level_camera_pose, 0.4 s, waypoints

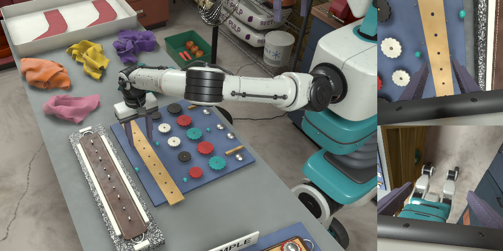R 379 643 1218, 6 95 -31, 83 12 54, 128. L -159 887 823, 0 100 -1, -87 0 -49, 56. Base. Camera 923, 0 71 71, 100 0 0
R595661554506595469583512554128 L460722456500600499413500451056 B500500500

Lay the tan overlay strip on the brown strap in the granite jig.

L460725456500600500413500451056
